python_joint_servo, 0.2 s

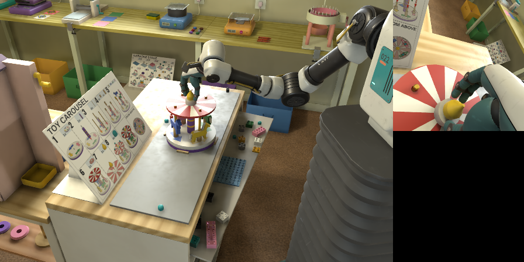R joints 17 30 98 -2 -94 56, 468 -479 1005, 0 0 -100, 50 -86 0, 35, tips 15 22 124, 24 72 125, 7 72 125, -10 41 65, -21 40 58. Torso joints 448. Base. Camera 601 655 1652, -11 -81 -58, -99 13 0
arm.servo_j([0.295, 0.518, 1.703, -0.033, -1.643, 0.970])
arm.gripper.move(0.035)
arm.move_thumb(0.015, 0.022, 0.124)
arm.move_index(0.024, 0.072, 0.125)
arm.move_middle(0.007, 0.072, 0.125)
arm.move_ring(-0.010, 0.041, 0.065)
arm.move_little(-0.021, 0.040, 0.058)
torso.move(0.448)
base.move(0.000, 0.000, 0.000)

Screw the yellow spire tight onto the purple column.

arm.servo_j([0.155, 0.731, 1.805, 0.348, -1.402, 0.693])
arm.move_thumb(0.015, 0.021, 0.124)
arm.move_ring(-0.010, 0.041, 0.066)
arm.move_little(-0.021, 0.040, 0.059)
